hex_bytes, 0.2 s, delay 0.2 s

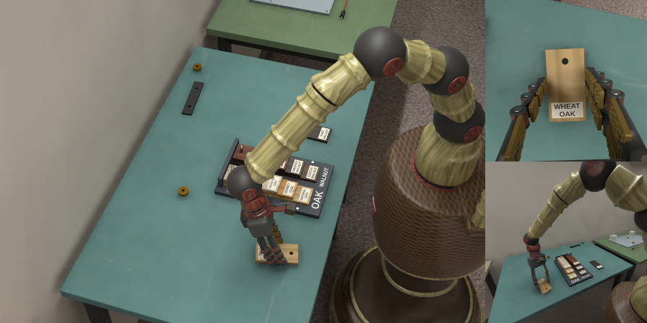R 75 1455 959, 30 95 -2, -6 0 -100, 56. Base. Camera 1487, -1 76 65, 100 1 0

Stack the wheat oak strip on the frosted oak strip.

7F16E976E90D8044F5A69800800800
